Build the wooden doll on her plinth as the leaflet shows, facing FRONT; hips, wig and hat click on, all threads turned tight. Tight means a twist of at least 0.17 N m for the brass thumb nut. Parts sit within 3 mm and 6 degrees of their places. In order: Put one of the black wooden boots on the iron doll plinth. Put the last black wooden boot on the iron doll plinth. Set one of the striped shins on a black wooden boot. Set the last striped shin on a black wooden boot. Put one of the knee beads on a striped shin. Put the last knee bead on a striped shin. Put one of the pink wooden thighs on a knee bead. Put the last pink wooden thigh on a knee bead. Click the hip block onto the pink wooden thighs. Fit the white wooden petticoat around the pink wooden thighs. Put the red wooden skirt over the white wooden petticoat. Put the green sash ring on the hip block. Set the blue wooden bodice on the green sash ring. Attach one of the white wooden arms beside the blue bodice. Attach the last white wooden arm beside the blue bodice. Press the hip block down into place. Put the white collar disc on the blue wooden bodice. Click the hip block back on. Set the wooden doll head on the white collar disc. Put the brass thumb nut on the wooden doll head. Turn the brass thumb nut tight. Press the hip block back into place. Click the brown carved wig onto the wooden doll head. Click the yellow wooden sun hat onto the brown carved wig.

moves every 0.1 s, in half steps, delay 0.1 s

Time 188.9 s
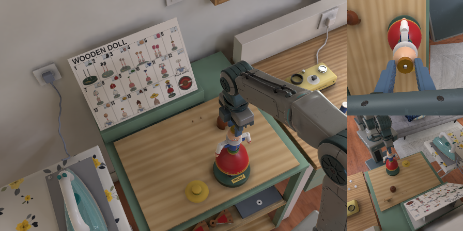C555 R525727387500600500552500415029e564638315

R500500500500374500500
R500500500500374500500
R500498500499384502497
R500500500499404502496
R500500500499448502500
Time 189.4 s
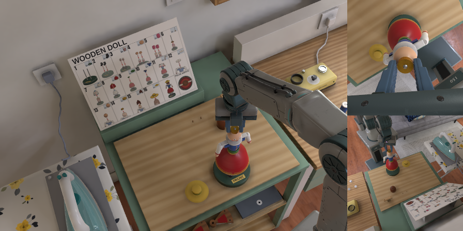C555 R525727387500600500600500503025e565637316

R500500500500506500497
R500500500500558500500
R500500500501592498496
R500500500501608498509
R500500500501612498500
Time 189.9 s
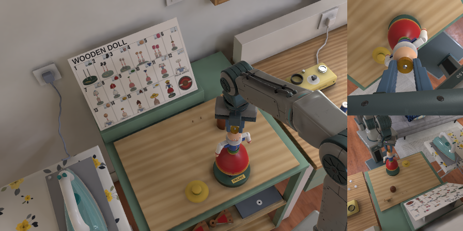C555 R524727386500600500596500473024e565637316

R500500500501614498500
R500500500501614498500
R500500500501614498500
R500500500500612500500
R500500500502612501500
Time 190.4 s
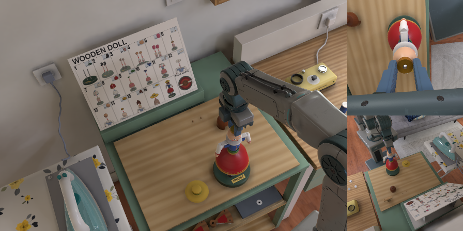C555 R524727386500600500531500405025e564637315

R500500500501612498500
R500500500501614498500
R500500500501614498500
R500500500502614501500
R500500500500612500500
